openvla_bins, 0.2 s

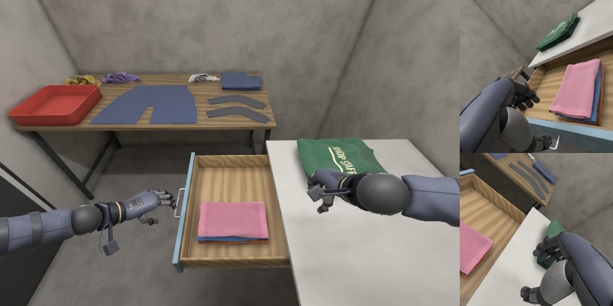R 244 125 557, 0 68 74, -3 -74 68, 56, tips 15 12 125, 21 82 126, 4 82 125, -13 82 121, -28 85 109. L -220 201 661, 29 50 82, -73 67 -15, 56, tips 15 -11 124, 21 -83 125, 4 -82 125, -13 -83 121, -28 -85 109. Base. Head 0 45. Camera 1497, 0 -71 -71

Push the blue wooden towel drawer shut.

140 130 120 132 131 132 148 128 128 128 128 128 128 128 128 128 128 128 128 128 128 128 122 133 126 132 137 128 150 128 128 128 128 128 128 128 128 128 128 128 128 128 128 128 128 128 128 128 128
